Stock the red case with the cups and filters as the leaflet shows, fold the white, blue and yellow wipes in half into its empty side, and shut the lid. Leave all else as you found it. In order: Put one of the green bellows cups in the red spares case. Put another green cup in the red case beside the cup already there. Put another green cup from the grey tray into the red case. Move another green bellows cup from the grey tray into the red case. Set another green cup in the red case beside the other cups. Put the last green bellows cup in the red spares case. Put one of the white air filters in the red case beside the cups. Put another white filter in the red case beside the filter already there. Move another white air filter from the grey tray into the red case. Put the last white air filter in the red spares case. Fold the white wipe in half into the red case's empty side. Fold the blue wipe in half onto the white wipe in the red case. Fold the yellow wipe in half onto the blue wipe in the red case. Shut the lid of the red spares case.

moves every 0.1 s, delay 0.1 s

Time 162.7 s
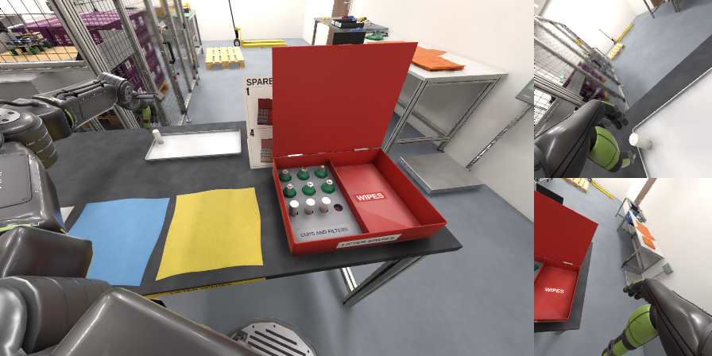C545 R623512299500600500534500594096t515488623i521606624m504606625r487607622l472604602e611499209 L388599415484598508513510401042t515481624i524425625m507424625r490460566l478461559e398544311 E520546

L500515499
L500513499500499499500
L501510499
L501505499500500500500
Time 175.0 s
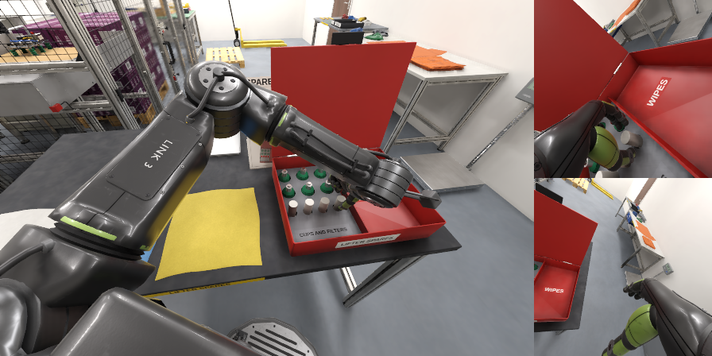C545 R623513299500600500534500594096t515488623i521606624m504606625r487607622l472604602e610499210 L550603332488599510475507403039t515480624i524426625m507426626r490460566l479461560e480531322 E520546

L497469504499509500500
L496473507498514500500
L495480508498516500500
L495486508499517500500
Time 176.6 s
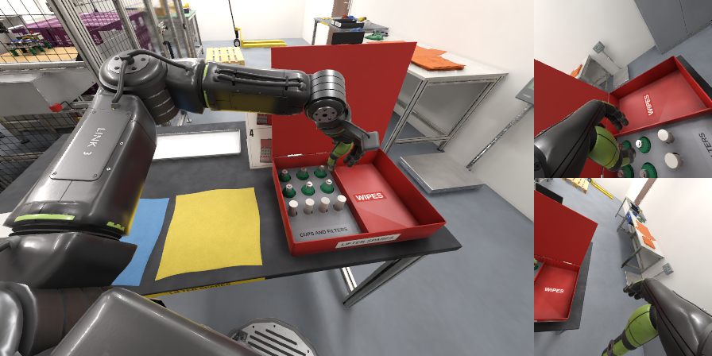C545 R623512299500600500534500594096t515488623i521606624m504606625r487607622l472604602e611499210 L546583343496600508409500458039t515480624i524426625m507426626r490460566l479461560e449530328 E520546

L496497505498517499500
L496497505498517500500
L496498505498517500500
L496498505498517500500
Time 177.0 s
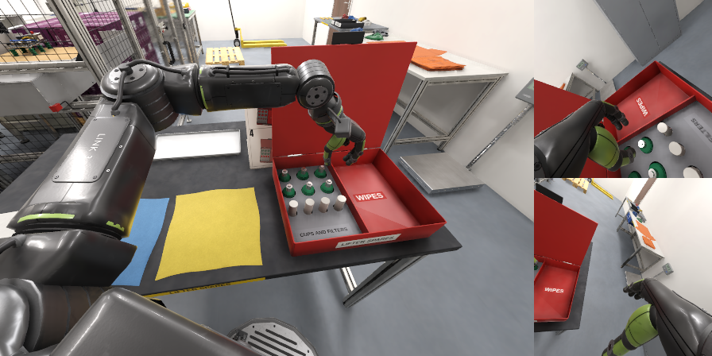C545 R623512299500600500534500594096t515488623i521606624m504606625r487607622l472604602e611499209 L545582345498600505402499482039t515480624i524426625m507426626r490460566l479461560e447535329 E520546

L496498505498516500500
L496498505499517500500
L496499504499517500500
L496499503498516500500
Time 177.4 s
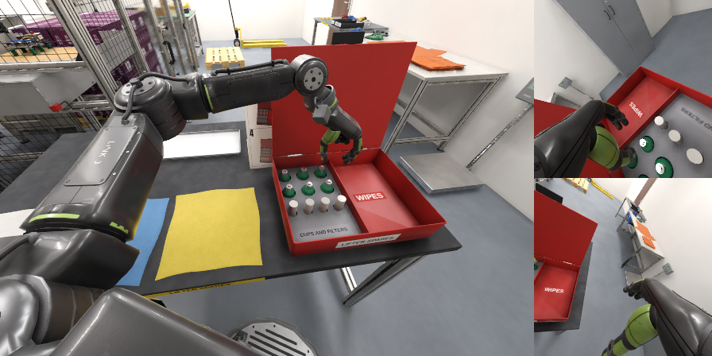C545 R623512299500600500534500594096t515488623i521606624m504606625r487607622l472604602e611499209 L544582348499600503400499507039t515480624i524426625m507426626r490460566l479461560e449540330 E520546

L497498503498514500500
L497499503499512500500
L497499502499509500500
L498499501499506500500e505499499
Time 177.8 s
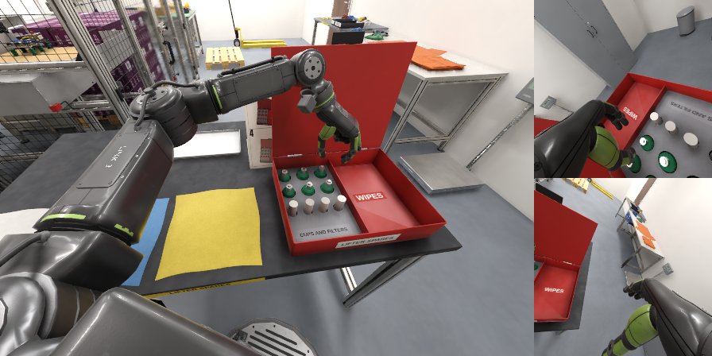C545 R623512299500600500534500594096t515488623i521606624m504606625r487607622l472604602e611499209 L543582349500600500404500529039t515480624i524426625m507426626r490460566l479461560e453544331 E520546

L498499500500503500500
hold
hold
hold
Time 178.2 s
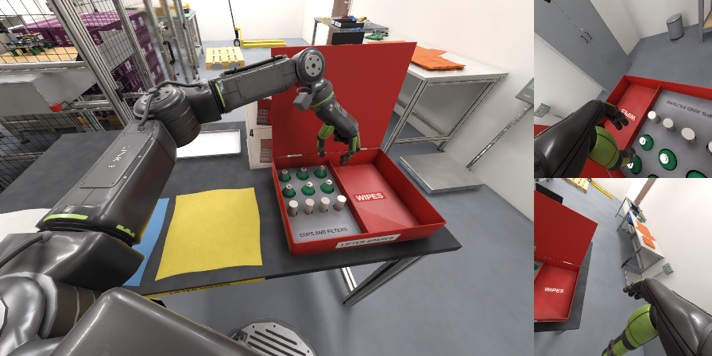C545 R623512299500600500534500594096t515488623i521606624m504606625r487607622l472604602e611499209 L543582350500600500406500534039t515480624i524426625m507426626r490460566l479461560e454544331 E520546

hold
B499503501
B497509504
B494516507
L495498500500500499500 B492522510
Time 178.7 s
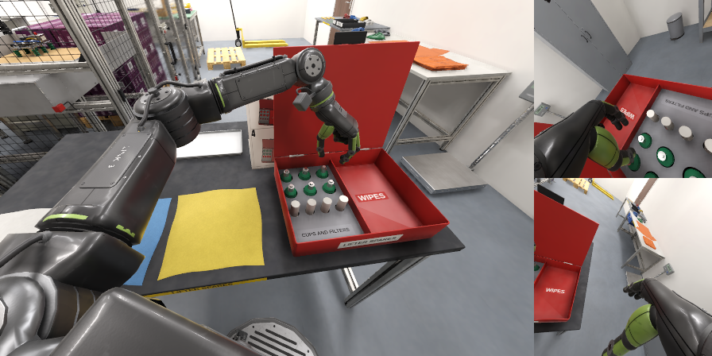C545 R622513299499600500534500594096t515488623i521606624m504606625r487607622l472604602e610499209 L542582350499600500406499534039t515480624i524426625m507426626r490460566l479461560e453544331 E520546

L496498499 B490528512
B487534515
B485540517
B483545520
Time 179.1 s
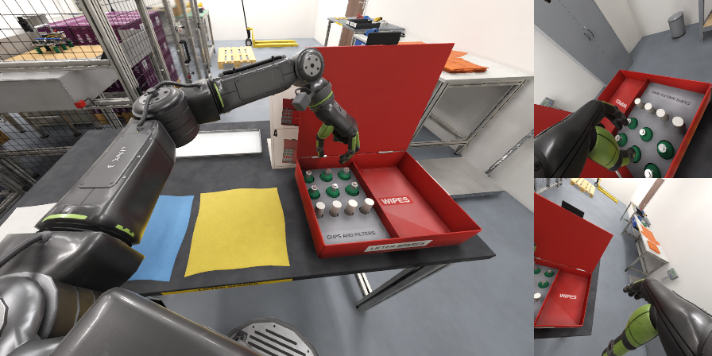C545 R622512299500600500534500594096t515488623i521606624m504606625r487607622l472604602e612498208 L542582350500600500406500534039t515480624i524426625m507426626r490460566l479461560e456544331 E520546

B481549522
B480553524
B479557525
B477561527
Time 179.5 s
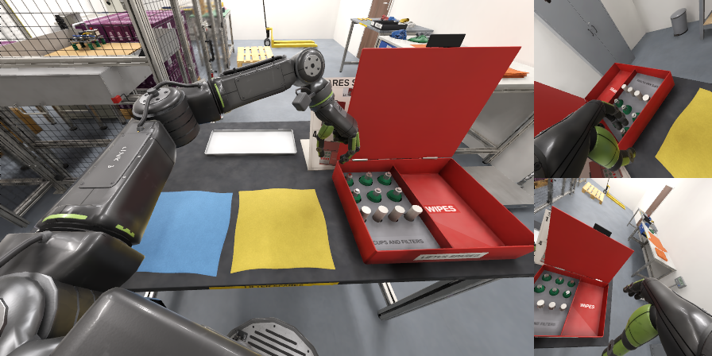C545 R622512299500600500534500594096t515488623i521606624m504606625r487607622l472604602e613498208 L542582350500600500406500534039t515480624i524426625m507426626r490460566l479461560e457544331 E520546

B475564528
B475565529
B475566529
B474567529
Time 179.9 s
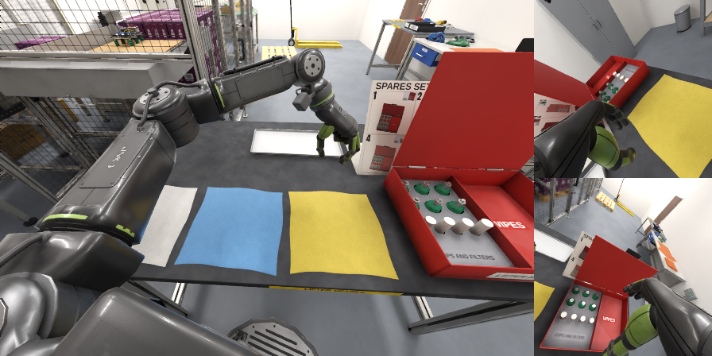C545 R622512299500600500534500594096t515488623i521606624m504606625r487607622l472604602e614499208 L543582349500600500406500534039t515480624i524426625m507426626r490460566l479461560e459544331 E520546

B474568530
B474568530
B474567530
B475564529
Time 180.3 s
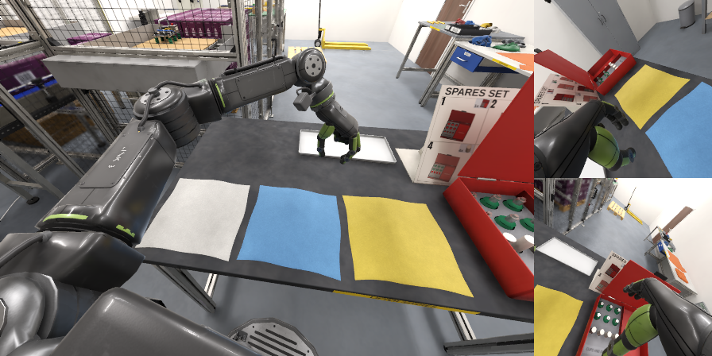C545 R623512299500600500534500594096t515488623i521606624m504606625r487607622l472604602e614499208 L543582349500600500406500534039t515480624i524426625m507426626r490460566l479461560e459544331 E520546

B476562528
B477559526
B478557524
B480553523
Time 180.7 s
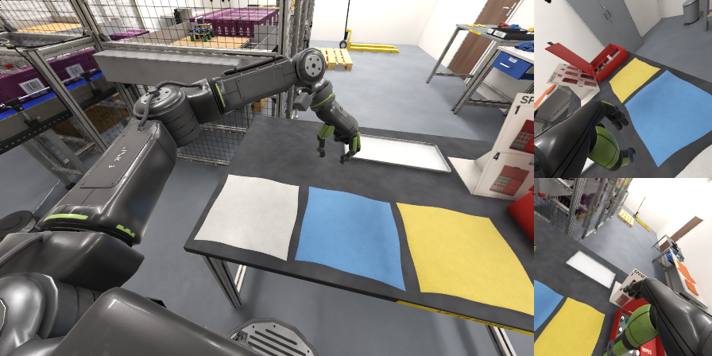C545 R623512299500600500534500594096t515488623i521606624m504606625r487607622l472604602e614499208 L543582349500600500406500534039t515480624i524426625m507426626r490460566l479461560e458544331 E520546

L499499499 B482549522
B484543520
B486538516
B488533514
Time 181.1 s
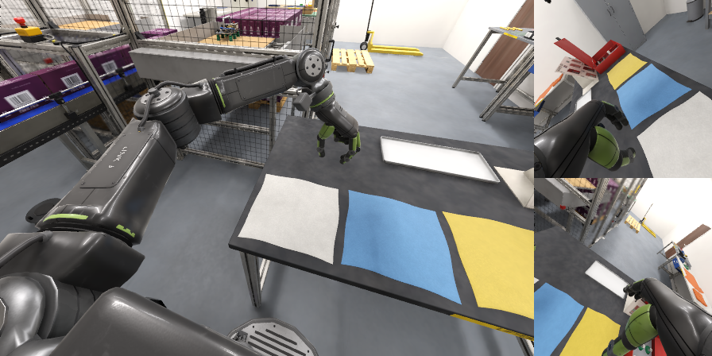C545 R623512299500600500534500594096t515488623i521606624m504606625r487607622l472604602e614499208 L543582350500600500406500534039t515480624i524426625m507426626r490460566l479461560e458544331 E520546

B490527512
B492520509
B495514506
B497508504
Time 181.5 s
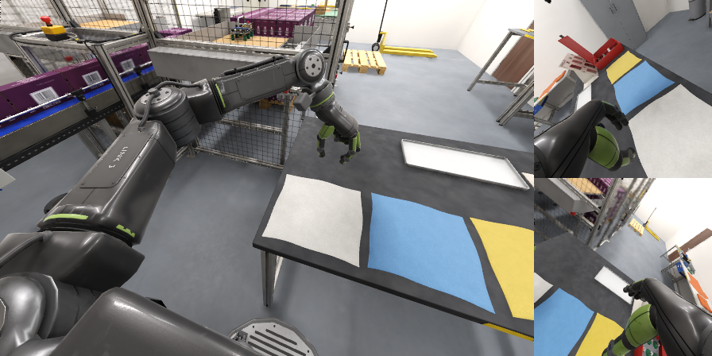C545 R623512299500600500534500594096t515488623i521606624m504606625r487607622l472604602e613499209 L543582350500600500406500534039t515480624i524426625m507426626r490460566l479461560e456544331 E520546

hold
hold
hold
hold
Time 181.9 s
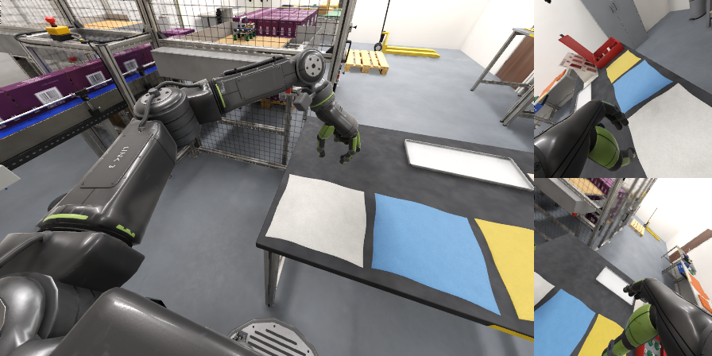C545 R623513299500600500534500594096t515488623i521606624m504606625r487607622l472604602e611499209 L543582350500600500406500534039t515480624i524426625m507426626r490460566l479461560e454544331 E520546

hold
hold
hold
hold
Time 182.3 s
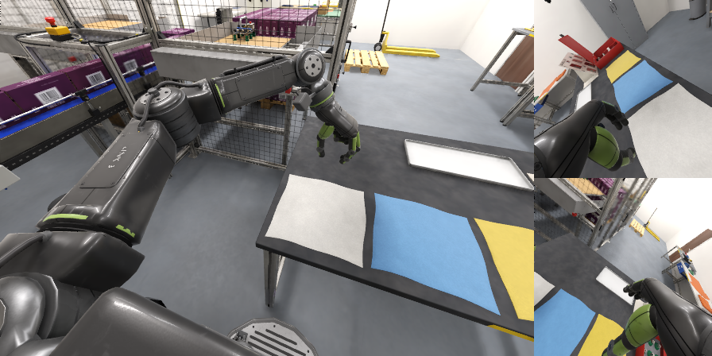C545 R623512299500600500534500594096t515488623i521606624m504606625r487607622l472604602e611499209 L543582350500600500406500534039t515480624i524426625m507426626r490460566l479461560e454544331 E520546

hold
Lt500501500i500499500
Lt500507501i499492502m500496500r500501504
Lt500518502i498480502m499486502r499499523l501503511
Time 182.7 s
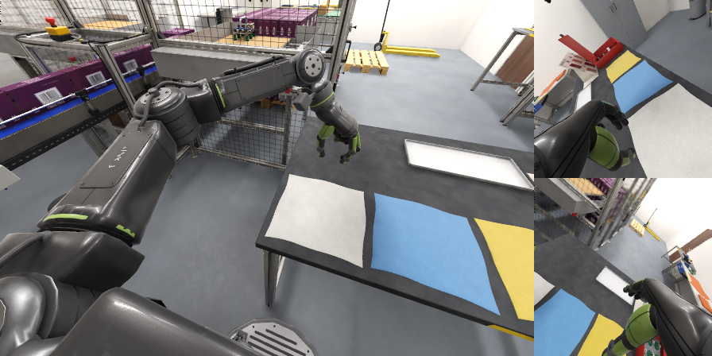C545 R623512299500600500534500594096t515488623i521606624m504606625r487607622l472604602e611499209 L543582350500600500406500534040t515481624i524425625m507425626r490460566l479461560e454544331 E520546

Lt501523500i497477500m498476501r496476549l499492536
Lt500524497i498480497m498476499r497446550l495462547
Li499487497m498482498r498436529l490436530
Lt500509498r501461507l494444506
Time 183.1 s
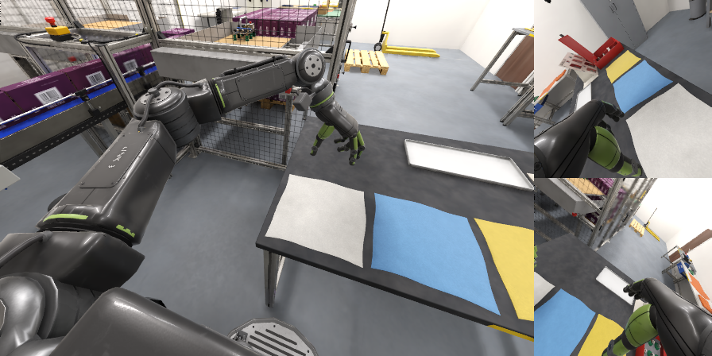C545 R623512299500600500534500594096t515488623i521606624m504606625r487607622l472604602e611499209 L543582350500600500406500534092t515507624i521399626m505400626r487425621l476441606e454544331 E520546

Lr501481498
Lr500493499l501490495
E493504
Ll500498499 E472513
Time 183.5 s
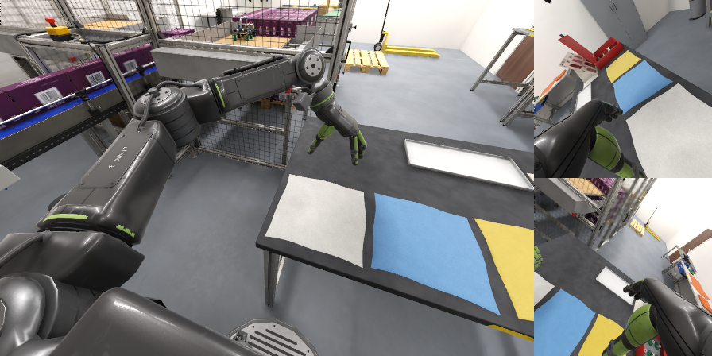C545 R623512299500600500534500594096t515488623i521606624m504606625r487607622l472604602e611499209 L543582350500600500406500534096t515512623i521394624m504394625r488394622l472397603e454544331 E520546

E444525
E426533
E430532
E453522
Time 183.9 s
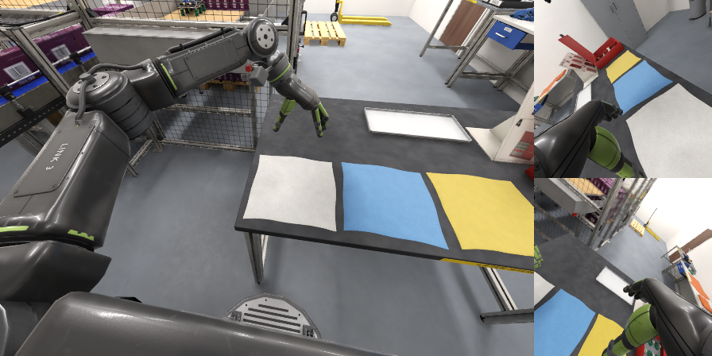C551 R604510327500600500512500599096t515488623i521606624m504606625r487607622l472604602e612497236 L514580358500600500401500512096t515512623i521394624m504394625r487393622l472396602e432542319 E507552

hold
hold
hold
hold
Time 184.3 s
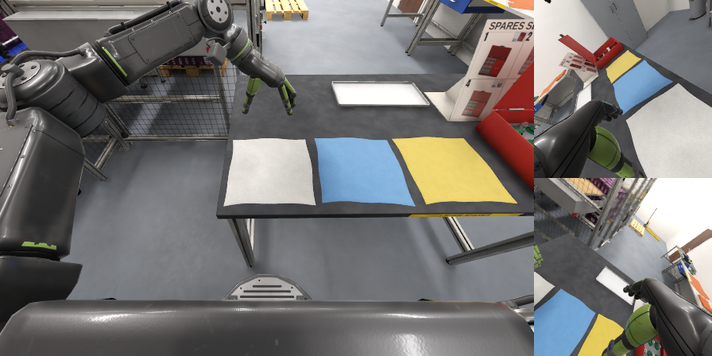C554 R591509339500600500500500600096t515488623i521606624m504606625r487607622l472604602e611495251 L499578359500600500400500500096t515512623i521394624m504394625r487393622l472396602e422541311 E500555

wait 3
R501499498
R506501496
R513504493500501501500
R519508490500502502500e510509489
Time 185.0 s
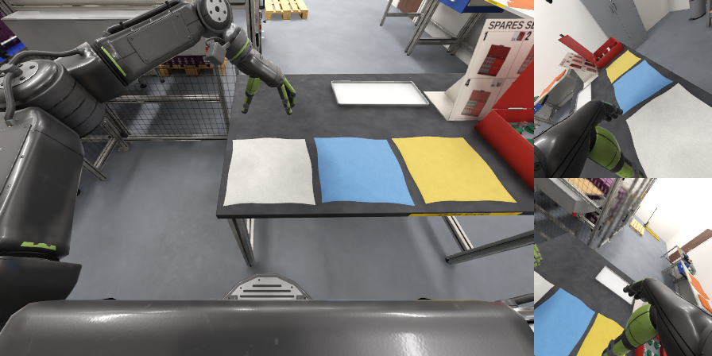C555 R593510339500600500500500600096t515488623i521606624m504606625r487607622l472604602e612496250 L499579359500600500400500499096t515512623i521394624m504394625r487393622l472396602e422541311 E500555

R525512488500502503500e512511485
R528517486500501503500e516516484
R530522484500500504500e518522483
R530529484499499505500e519527482
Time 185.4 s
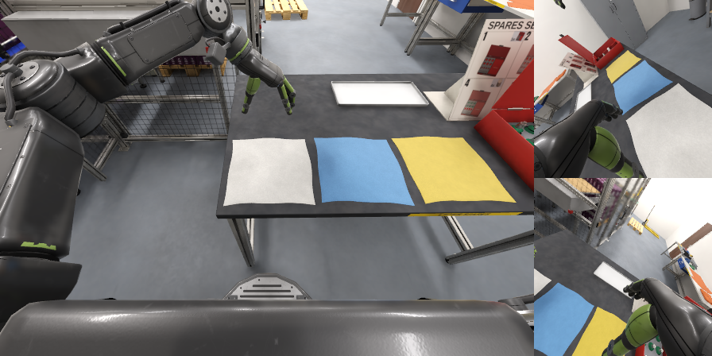C554 R605517334495600500502500600096t515488623i521606624m504606625r487607622l472604602e617502244 L499579359500600500400500500096t515512623i521394624m504394625r487393622l472396602e422541311 E500555

R527536484499498507500e520532483
R521542486499497508500e520537485
R513548488499494508500e519542489
R502552492499491509500e517546494
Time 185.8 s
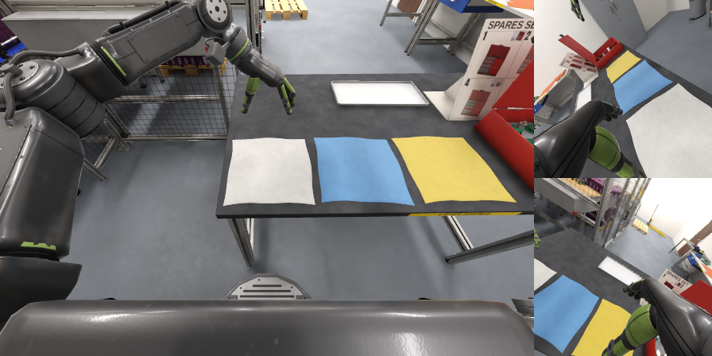C554 R615534328484599498498501600096t515488623i521606624m504606625r487607622l472604602e626516237 L499578360500600500400500500096t515512623i521394624m504394625r487393622l472396602e421541311 E500555

R489555497499488510500e514549500
R476555502500485510500e511552508
R464553507501483510500e508552515
R453547511502482509500e503550523
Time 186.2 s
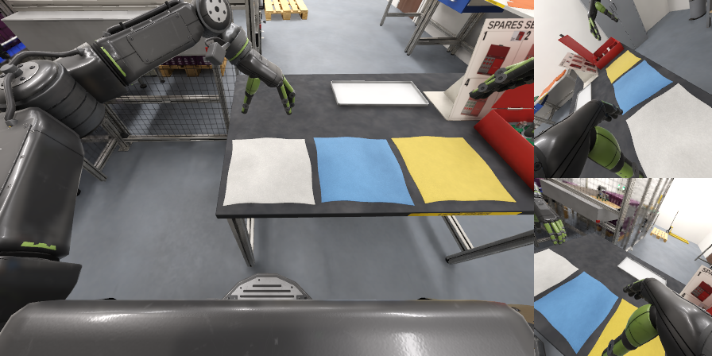C554 R607559328470595493478500598096t515488623i521606624m504606625r487607622l472604602e632538237 L499579360500600500400500499096t515512623i521394624m504394625r487393622l472396602e421541311 E500555

R443540513502481508500e498547530
R434531514503480507500e493541536
R427523514504479505500e488533544
R421517511505478503500e484527546
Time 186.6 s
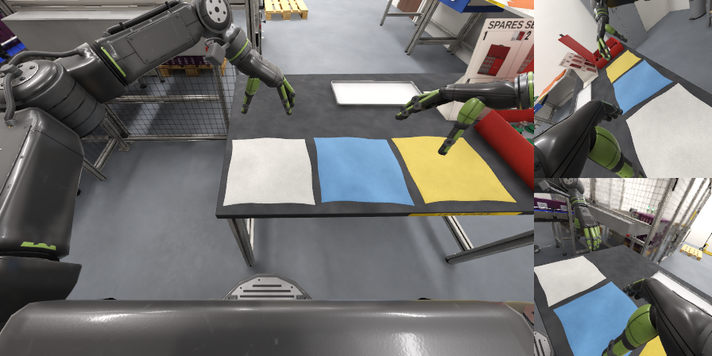C555 R581575333462592486451493587096t515488623i521606624m504606625r487607622l472604602e631558249 L499579359500600500400500499096t515512623i521394624m504394625r487393622l472396602e421541311 E500555

R418510506507476501500e480519549
R418504499508475499500e477511549
R420500493508476497500e475503548
R426499488509477496500e473497545
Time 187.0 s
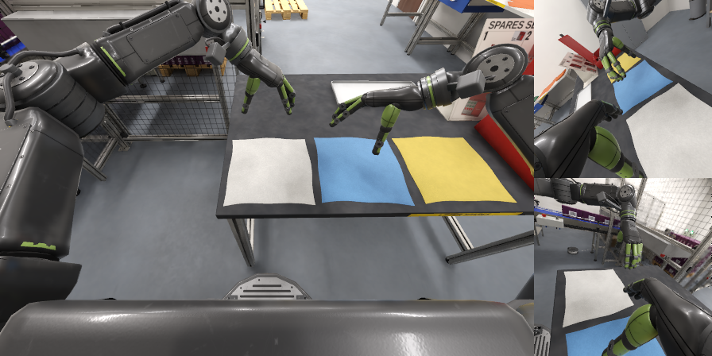C555 R546579335468593482423486562096t515488623i521606624m504606625r487607622l472604602e623566270 L499579359500600500400500499096t515512623i521394624m504394625r487393622l472396602e421541311 E500555

R432498484509478495500e473491541
R440498481509479494500e473486537
R448500479509481493500e474485532
R456501478509482493500e474484528
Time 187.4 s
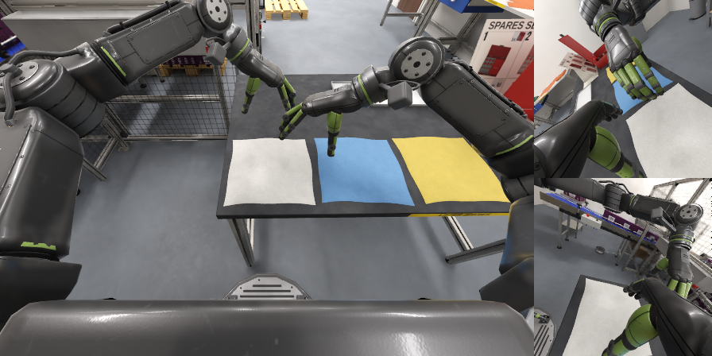C555 R519579328483598486406487530096t515488623i521606624m504606625r487607622l472604602e611563289 L499579359500600500400500500096t515512623i521394624m504394625r487393622l472396602e422541311 E500555

R464502479508484493500e477483523
R471502481507487494500e480484518
R478502484506490495500e482486514
R484502487505492495500e486487511
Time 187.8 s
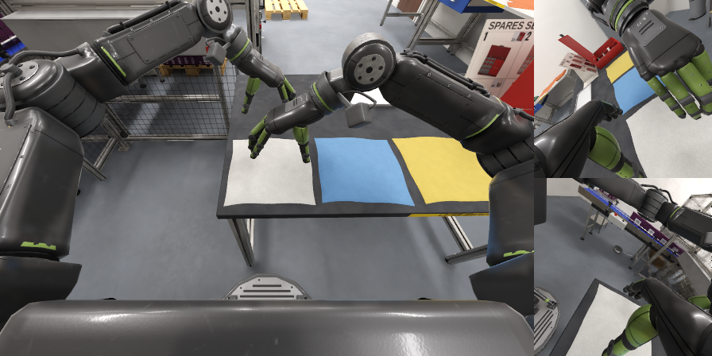C555 R505581320495600495400495508096t515488623i521606624m504606625r487607622l472604602e601555299 L499579359500600500400500500096t515512623i521394624m504394625r487393622l472396602e422541311 E500555

R490503491504494496500e491492507
R494501494502496498500e494495504
Re499497501
hold
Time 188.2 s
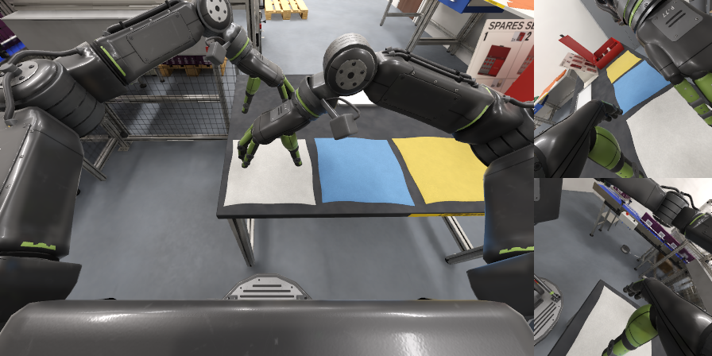C555 R501582317500600500400500499096t515488623i521606624m504606625r487607622l472604602e597551303 L499579359500600500400500500096t515512623i521394624m504394625r487393622l472396602e422541311 E500555

hold
hold
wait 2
R499498498
hold
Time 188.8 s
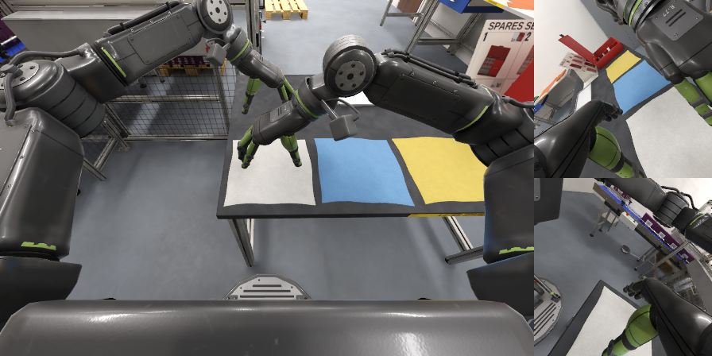C555 R501582317500600500400500499096t515488623i521606624m504606625r487607622l472604602e597551303 L499579359500600500400500500096t515512623i521394624m504394625r487393622l472396602e422541311 E500555

hold
hold
R500507498t500509501i500491501m500491500r500491500l500493504 L500507499t500491501i500509501m500509500r500509500l500507504
R500515498t500512501i500488501m500488500r500488500l500491505 L500517499t500488501i500512501m500512500r500512500l500509505
R500522499t500513501i500487501m500488500r500488500l501491504 L501525500t500486501i500513500m500511500r500511500l500509504
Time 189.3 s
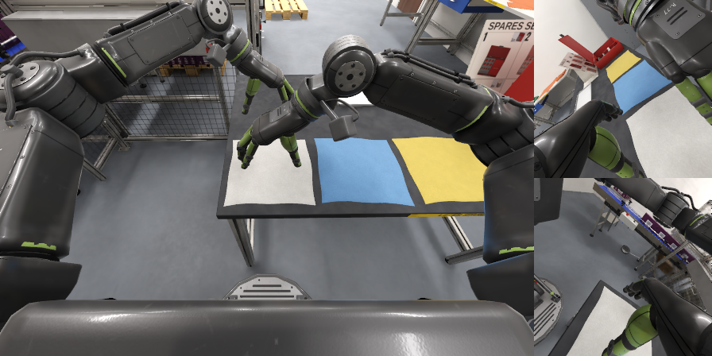C555 R501583316500600500400500499096t515490624i521603625m504604625r488605622l472603603e597551303 L499580359500600500400500500096t515510624i521397625m504396625r487395622l472397603e422542311 E500555

R500526500t500512500i500489500m500488500r500488500l501490504 L501528500t500487500i500511500m500512500r500511500l501510504
R500528499t500512500i500489500m500488500r500488500l500492502 L501530499t500488500i500511500m500512500r500511500l501508503
R500528499t500503500i500500499m500499500r500494500l500495502 L501531499t500494500i500506500m500510500r500510500l500509502
R500529499t500513500i500495500m500497500r500495500l500495500 L501531499t500495500i500505500r500504500l500505500e501514500
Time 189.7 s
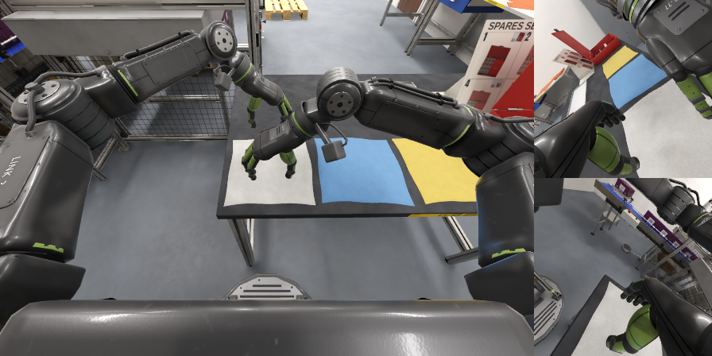C555 R501594316500600500400500499065t515507624i521586626m504587625r488587622l473590609e597557302 L500592359500600500400500500065t515493624i521414625m504413626r487412622l473410609e421548311 E500555

R500528499t500504500i500498500l500496500 L501530500t500496500i500502500m500500499r500503500l500503499
R500526499t501514499i500490500m500493500 L501528500t500491500i500504500m500501500
R500523499t500501500i500498500m500499500 L502525499t500499500i500501500
R500519499t500496500m500498500e501506498 L501520499t500502500
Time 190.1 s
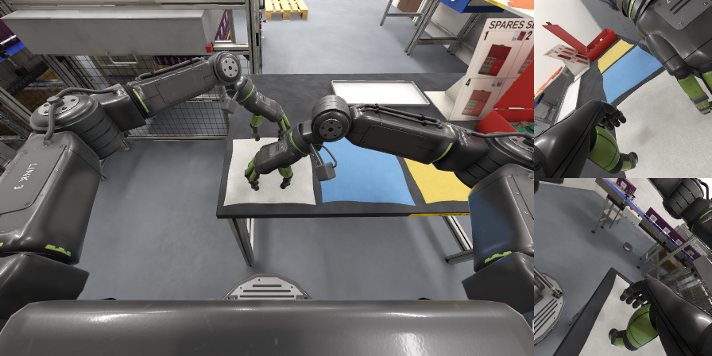C555 R501606316500600500400500499052t515516624i521582625m504584625r488583622l472584609e598564300 L500605360500600500400500500054t515486624i521419625m504417625r488417622l473416609e422554311 E500555

R500512499501500500500 L500513499i500499500
R500505499 L500506499
R499501499
hold
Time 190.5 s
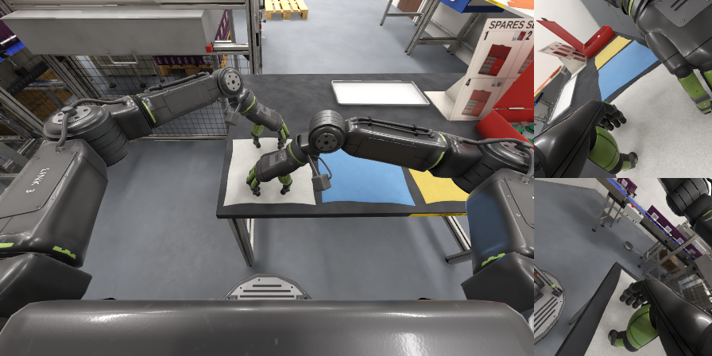C555 R501612316500600500400500499054t515513624i521581625m504582625r488583622l472584609e598566299 L501612360500600500400500500054t515488624i521419625m504418625r488418622l473416609e423558311 E500555

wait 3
L500499499
hold
hold
R500500499 L500500499
R500501499 L500501499
R500501499 L500501499
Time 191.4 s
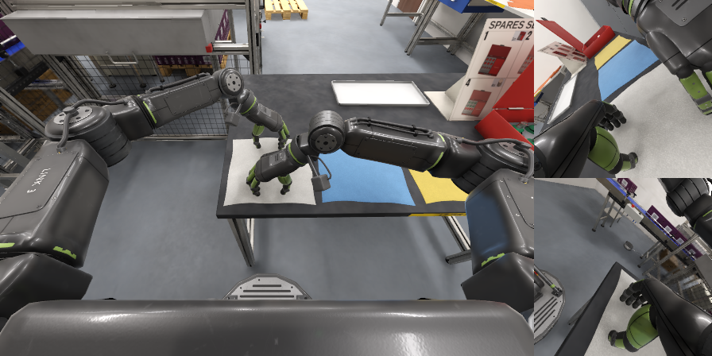C555 R501612316500600500400500499055t515512624i521581625m504582625r488583622l472584609e598566300 L501612360500600500400500500055t515488624i521419625m504418625r488418622l473416609e423558311 E500555

R500501499 L500501499
R500501499 L499501499
R500501499 L499501499
hold
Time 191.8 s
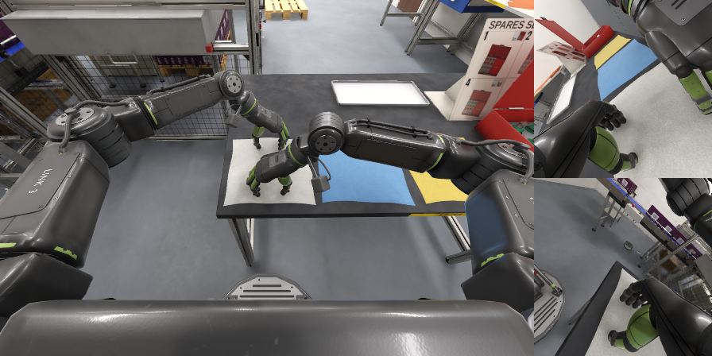C555 R501613316500600500400500499055t515512624i521581625m504582625r488583622l472584609e598566299 L501613360500600500400500500055t515488624i521419625m504418625r488418622l473416609e423559311 E500555

R499500499
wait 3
R500500499 L500500499
L500501499
hold
L499501499
hold
hold
R500500499500500501500t500505500i500495500m500495500r500495500l500495500 L499501499500499499500t500495500i500505500m500505500r500505500l500507500
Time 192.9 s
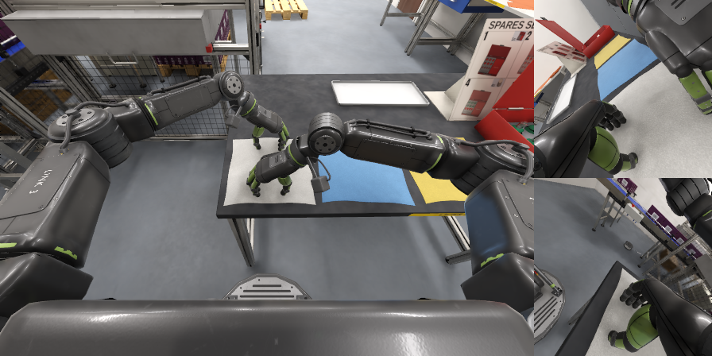C555 R501613317500600500400500499055t515512624i521581625m504582625r488583622l472584609e598567300 L501614360500600500400500500055t515488624i521419625m504418625r488418622l473416609e423559311 E500555

hold
R500500499500500501500i500495500m500495500r500495500l500495500 Li500505500m500505500r500505500l500506500
Rt500505500i500495500m500495500r500495500l500495500 Lt500495500i500505500m500505500r500505500l500506500
Ri500495500m500495500r500495500l500495500 Li500505500m500505500r500505500l500506500
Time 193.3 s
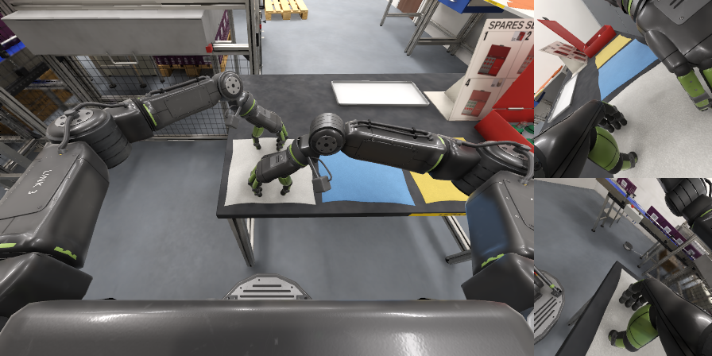C554 R501613317499600500400499499049t515513624i521576626m504577625r488577622l472579609e599567299 L501614360501600500400501499048t515487624i521424625m504424625r488423622l473423609e422559311 E500555

Rt500501500i500495500m500495500r500495500l500495500 Lt500499500i500505500m500505500r500506500l500506500
Ri500494500m500495500r500495500l500495500 Li500505500m500505500r500506500l500506500
Ri500494500m500495500r500495500l500495500 Li500505500m500505500r500506500l500505500
Ri500494500m500495500r500495500l500495500 Lt500499500i500505500m500505500r500506500l500505500
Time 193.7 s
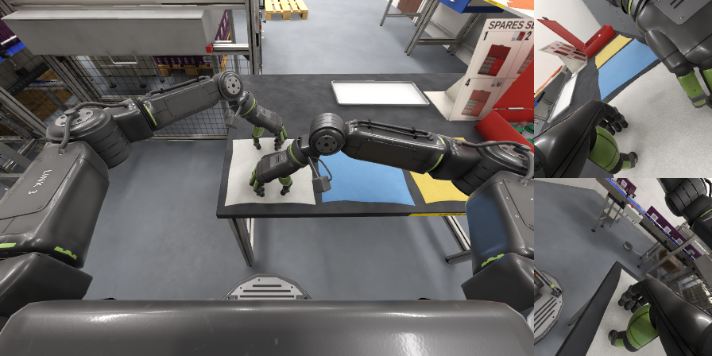C554 R501613317499600500400499499042t515513625i521570626m504570625r488571622l472572609e599567299 L501614360501600500400501499043t515487624i521430625m504430625r488430622l472431609e423559311 E500555

Ri500494500m500495500r500495500l500495500 Li500505500m500506500r500506500l500505500
Ri500494500m500495500r500495500l500495500 Li500505500m500506500r500506500l500505500
Ri500494500m500495500r500495500l500495500 Li500506500m500506500r500506500l500504500
Ri500493500m500495500r500495500l500495500 Li500506500m500507499r500506500l500504500
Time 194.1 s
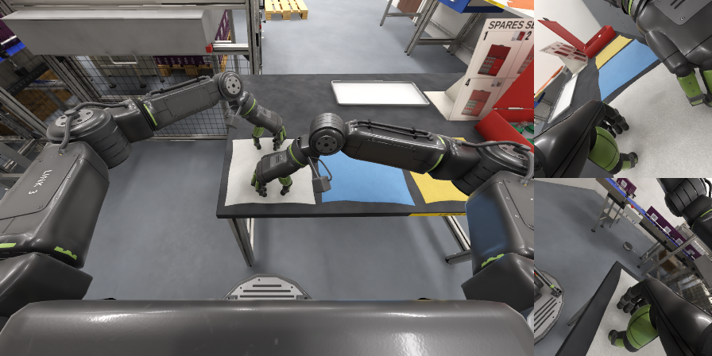C554 R501613317499600500400499499036t515513625i521563626m504564625r488564622l472566609e599567299 L501613360501600500400501499038t515487624i521436626m504434626r488438622l472437609e423559311 E500555

R499501499i500493499m500495500r500495500l500495500 Li500506500m500501499r500506500l500504500
Ri500491499m500495500r500494500l501495500 Li500506500r500506500l500504500
Ri500496499m500495500r500494500l501495500 Li500506500r500506499l500504500
Rm500495500r500494500l500495500 Lr500506499l500505500
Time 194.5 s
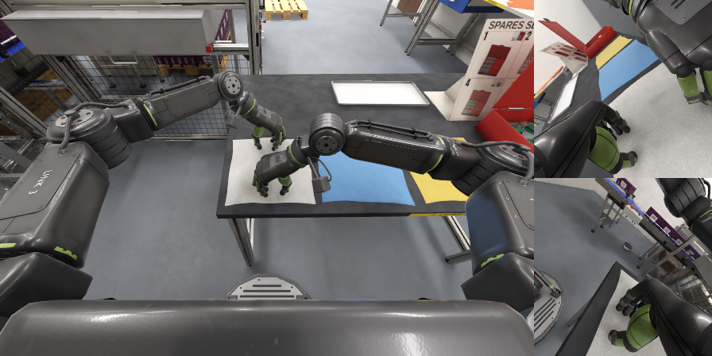C554 R501613317498600500400498499030t515513625i521559627m504558626r488558622l472559609e599567299 L501613360502600500400502499033t515486624i521441627m504435625r488445622l472442609e423559311 E500555

Rm500495500r500494500l500495500 Lt500488499i499507497m500503499r500499500l501501500
Rm500494500r500494500l500495500 Lt501481498i499510496m500505499r500498500l501500500
Rm500494500r500494500l500495500 Lt500490500i500503499m500505500r500505500l500505500
Rm500494500l500495500 Lt500498500i500497501r500505500l500504500
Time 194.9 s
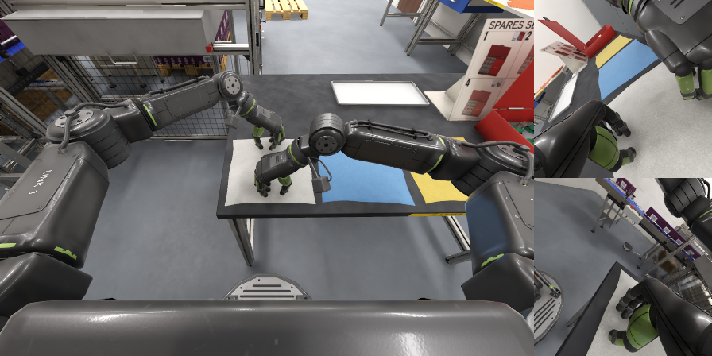C554 R501613317498600500400498499027t515513625i521559626m504551626r488550622l472553609e599567299 L501614360501600500400501499018t515477624i521449624m504439624r487447622l473445609e423559311 E500555

Rt501513499i500494498m500499499l500497500 Lm500504500r500505500l500505500
Rt501521498i499490497m500498498 Lm500504500r500502500l501503500
Rt502526495i499488496m500496497 Lm500504500
Ri499491497m500496498 Lm500504500
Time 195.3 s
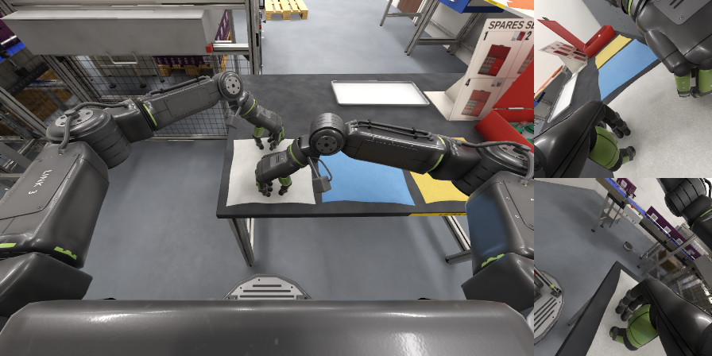C554 R501613317499600500400499499012t515522624i521552624m504547624r488547622l472549609e599567299 L501614360501600500400501499019t515479624i521446625m504443625r487453622l472451609e422559311 E500555

Rt501515497i500493499m500495499 Lm500504500
Rt499498503i501503503m500501502 Lm500505500
Rt499498503i501501502 Lm500505500
Rt499501502i500500501 Lm500505500
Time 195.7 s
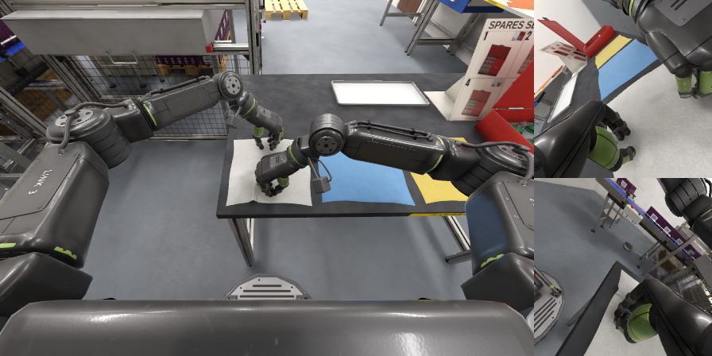C555 R501613316499600500400499499000t516536623i521548625m504544624r488547622l472549609e599567299 L501614360501600500400501499017t515479624i521446625m504448625r487453622l473451609e423559311 E500555

Rt499503501 Lm500506500
Rt499504500 Lt500488499i500503499m500502499l500499500
R499499499t499493500i501512500m500517500r500516500l500512500 L498500499t500489499i500501500m500498499r500497501l499497501
R499495500500500499500t499477500i501524501m500529500r500529500l499526500 L498495499500500501500t500502501i501488502m500486501r499485502l496486503
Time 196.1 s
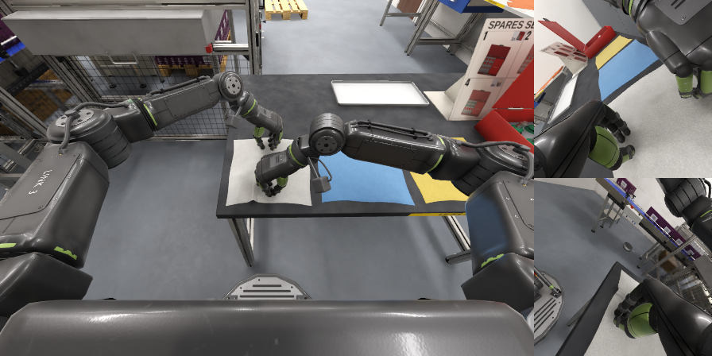C554 R501613316498600500400498499000t515537624i521549625m504547625r488548622l472550609e598567299 L501614360501600500400501499009t515473624i521447625m504451625r487453622l473451609e422559311 E500555

R499493499t500461498i501537501m500534501r498537500l501528501 L499491499t500520501i500476502m500468502r498470502l497467502
R500494499500500499500t500471499i499527500m500529500r500527500l500529499 Lt500525501i500473501m500467501r500462500l500465499
Rt500487499i499518499l500516499 Lm501478498r501474498l503475497
Rt500499500r501506499l501508499 Lt500509499i500486498m500488498
